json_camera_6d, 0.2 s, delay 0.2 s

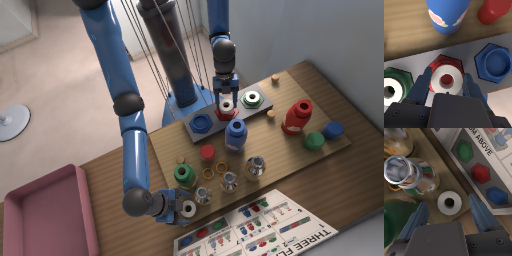R -23 275 699, 54 37 76, -2 90 -43, 76. L 141 -96 835, 15 75 65, -99 7 14, 58. Base. Camera 829, -15 -43 -89
{"right": {"position": [-0.023, 0.275, 0.699], "rotation": [0.843, -0.211, -0.494, -0.023, 0.905, -0.426], "gripper": 0.076}, "left": {"position": [0.141, -0.096, 0.835], "rotation": [-0.056, 0.658, -0.751, -0.988, 0.074, 0.139], "gripper": 0.058}, "base": [0.000, 0.000, 0.000]}

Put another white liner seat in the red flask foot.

{"right": {"position": [-0.018, 0.287, 0.725], "rotation": [0.848, -0.212, -0.485, -0.024, 0.900, -0.435], "gripper": 0.076}, "left": {"position": [0.142, -0.096, 0.835], "rotation": [-0.056, 0.658, -0.751, -0.988, 0.074, 0.139], "gripper": 0.053}, "base": [0.000, 0.000, 0.000]}
